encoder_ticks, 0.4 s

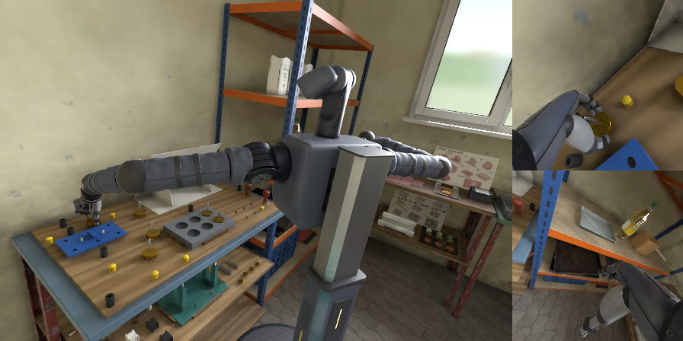R joints 101 107 -93 129 -100 63 -158, 391 -430 230, 0 0 -100, 100 5 0, 96, tips 15 -12 123, 21 106 124, 4 106 125, -13 107 122, -28 104 102. L joints 40 82 -63 63 96 -30 -2, 481 695 35, 0 0 -100, -94 -35 0, 44, tips 15 -18 124, 24 -76 125, 6 -76 125, -10 -40 63, -21 -39 57. Torso joints 715. Base. Camera -585 569 632, 84 -44 -33, -42 -90 12
3198,3265,994,3512,905,2766,245,96,15,-12,123,21,106,124,4,106,125,-13,107,122,-28,104,102,2505,2976,1329,2763,3136,1709,2029,44,15,-18,124,24,-76,125,6,-76,125,-10,-40,63,-21,-39,57,715,0,0,2048

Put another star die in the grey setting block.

3198,3267,993,3512,905,2766,244,96,15,-12,123,21,106,124,4,106,125,-13,107,122,-28,104,102,2511,2985,1331,2776,3120,1701,2051,28,16,-37,120,23,-66,124,6,-66,122,-10,-40,58,-21,-40,53,715,0,0,2048
